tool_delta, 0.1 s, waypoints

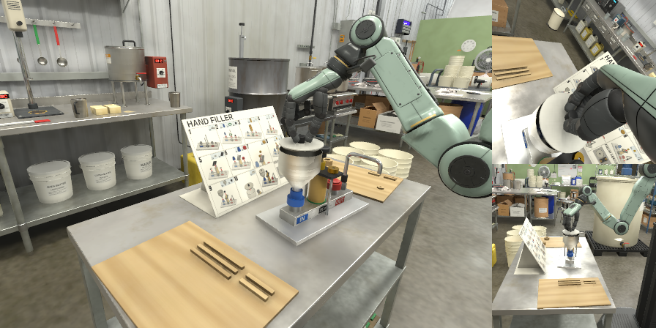R 148 178 682, 1 100 1, -98 1 19, 11, tips 19 42 149, 31 72 150, 8 71 150, -13 52 68. Base. Camera 437, 1 36 93, 100 -3 0

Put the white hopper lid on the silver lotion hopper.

R500500504500498500489t501515495i499493498m500492496r500499501 B500500500
